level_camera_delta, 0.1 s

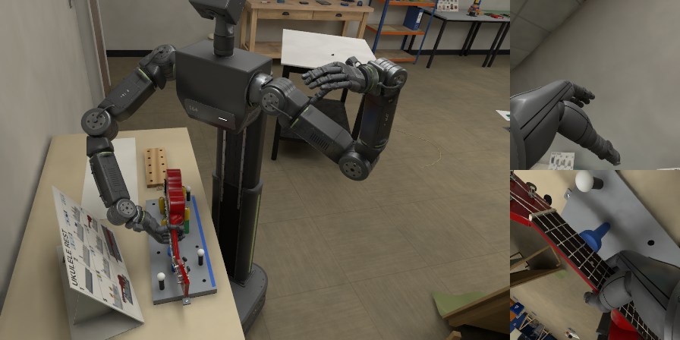R -164 880 846, 96 0 27, 2 100 -9, 9, tips 13 29 104, 18 56 106, 3 45 105, -11 47 102, -23 57 91. L 147 299 724, -82 53 -19, 35 75 57, 81, tips 13 10 103, 18 -89 104, 3 -90 105, -11 -90 102, -24 -88 86. Base. Camera 1844, 5 58 81, 100 -9 0

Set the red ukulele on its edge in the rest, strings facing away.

R500500500500500500497t500501500i500498500l501499500 L500500500 B500500500
